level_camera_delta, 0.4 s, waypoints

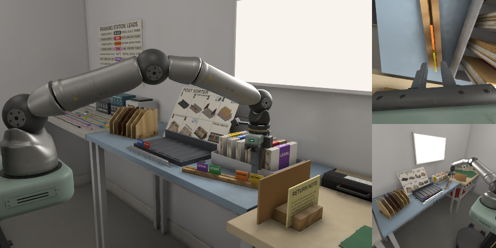R 235 367 1009, 0 100 0, 56 0 83, 26. Base. Camera 1238, 0 21 98, 100 0 0

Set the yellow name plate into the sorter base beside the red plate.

R500535502500498500500
